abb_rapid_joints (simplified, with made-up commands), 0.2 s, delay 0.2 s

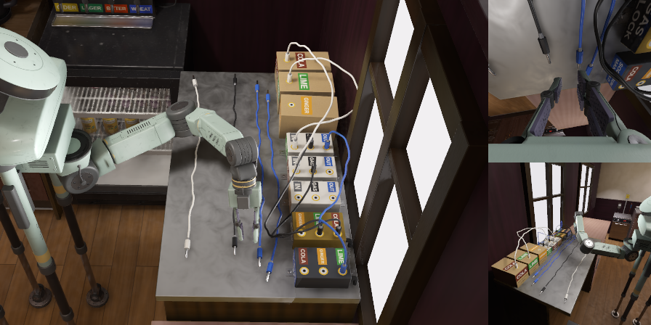R joints -33 97 65 93 75 89 -149, 740 -216 96, 10 -42 -90, 99 -8 14, 27. Torso joints 607. Base. Camera 693 -1164 1433, 2 67 -74, 100 0 3
MoveAbsJ [-32.6,97.3,65.3,93.1,75.1,89.2,-149.0], v10, fine, tool0;
g_MoveTo 27.0;
Set_torso [607.4];
Set_base [0.0,0.0,0.0];

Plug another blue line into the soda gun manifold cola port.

MoveAbsJ [-36.9,93.8,64.6,98.5,76.5,84.6,-152.3], v150, fine, tool0;
Set_base [0.0,-0.1,0.0];
